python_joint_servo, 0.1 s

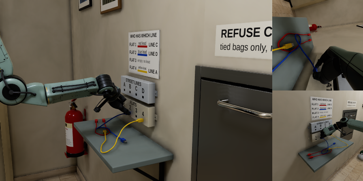R joints -12 11 85 50 -59 -117, 649 260 103, 69 21 -69, -21 97 9, 6, tips 18 39 148, 22 73 151, 8 54 76, -13 52 67. Torso joints 806. Camera 429 -977 434, 21 96 -18, 98 -22 0
arm.servo_j([-0.204, 0.196, 1.475, 0.868, -1.031, -2.045])
arm.gripper.move(0.006)
arm.move_thumb(0.018, 0.039, 0.148)
arm.move_index(0.022, 0.073, 0.151)
arm.move_middle(0.008, 0.054, 0.076)
arm.move_ring(-0.013, 0.052, 0.067)
torso.move(0.806)

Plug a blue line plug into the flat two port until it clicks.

arm.gripper.move(0.016)
arm.move_thumb(0.019, 0.031, 0.148)
arm.move_index(0.020, 0.080, 0.150)
arm.move_middle(0.008, 0.053, 0.083)
arm.move_ring(-0.013, 0.049, 0.075)
